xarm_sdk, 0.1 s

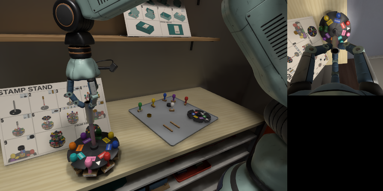R 458 314 270, -1 0 -100, -59 81 0, 18, tips 0 -16 146, 15 8 146, -15 9 146. Base. Camera 21 451 493, 69 -60 -41, -65 -76 3
arm.set_servo_cartesian([457.6, 313.6, 270.2, 179.9, -0.4, -144.0])
arm.set_gripper_position(108)
arm.move_thumb(0.0, -16.4, 146.0)
arm.move_index(14.7, 8.3, 146.0)
arm.move_middle(-15.3, 9.0, 145.7)
base.move(0.0, 0.0, 0.0)

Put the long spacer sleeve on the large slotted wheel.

arm.set_servo_cartesian([457.6, 313.6, 254.2, 179.9, -0.3, -144.1])
arm.set_gripper_position(18)
arm.move_thumb(0.0, -4.3, 140.3)
arm.move_index(-0.2, -1.6, 137.1)
arm.move_middle(-0.1, 0.5, 137.7)
